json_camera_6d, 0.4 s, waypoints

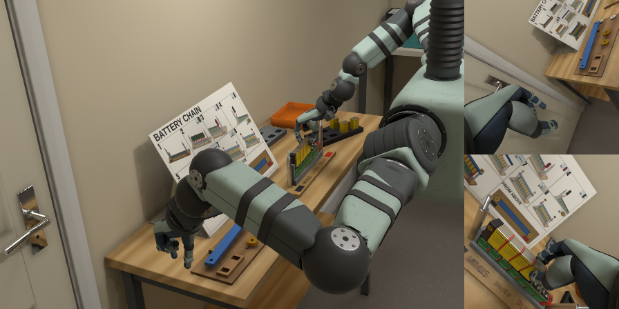R 220 -38 1711, 2 90 43, -86 -20 46, 12, tips 12 27 104, 20 52 105, 6 52 105, -8 36 46. L -96 191 1070, 7 90 43, 64 29 -71, 16, tips 13 -19 105, 13 -60 105, 5 -36 62, -9 -34 55. Base. Camera 1623, -7 -90 -43
{"right": {"position": [0.220, -0.038, 1.711], "rotation": [-0.504, 0.384, -0.774, -0.863, -0.198, 0.464], "gripper": 0.012, "thumb": [0.012, 0.027, 0.104], "index": [0.020, 0.052, 0.105], "middle": [0.006, 0.052, 0.105], "ring": [-0.008, 0.036, 0.046]}, "left": {"position": [-0.096, 0.191, 1.070], "rotation": [0.763, -0.326, 0.557, 0.642, 0.288, -0.711], "gripper": 0.016, "thumb": [0.013, -0.019, 0.105], "index": [0.013, -0.060, 0.105], "middle": [0.005, -0.036, 0.062], "ring": [-0.009, -0.034, 0.055]}, "base": [0.000, 0.000, 0.000]}

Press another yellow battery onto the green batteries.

{"right": {"position": [0.220, -0.030, 1.715], "rotation": [-0.504, 0.384, -0.774, -0.863, -0.198, 0.464], "gripper": 0.000, "thumb": [0.015, 0.050, 0.094], "index": [0.018, 0.040, 0.100], "middle": [0.005, 0.041, 0.099], "ring": [-0.008, 0.036, 0.047]}, "left": {"position": [-0.096, 0.192, 1.069], "rotation": [0.763, -0.327, 0.557, 0.642, 0.288, -0.711], "gripper": 0.017, "thumb": [0.013, -0.019, 0.105], "index": [0.013, -0.059, 0.105], "middle": [0.005, -0.036, 0.063], "ring": [-0.009, -0.034, 0.054]}, "base": [0.000, 0.000, 0.000]}
